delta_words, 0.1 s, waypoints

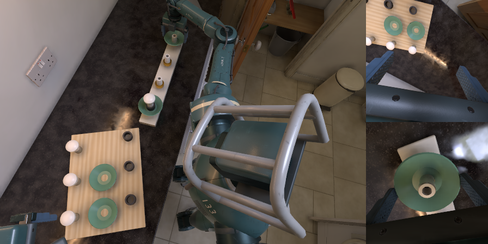R 10 816 832, 2 100 2, 94 -1 -34, 110. L -212 428 -80, 0 100 0, 13 0 -99, 110. Base. Camera 903, 6 92 39, 100 -7 0

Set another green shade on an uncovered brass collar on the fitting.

R up 23 near 1 tipaway 0 L right 0 B500500500
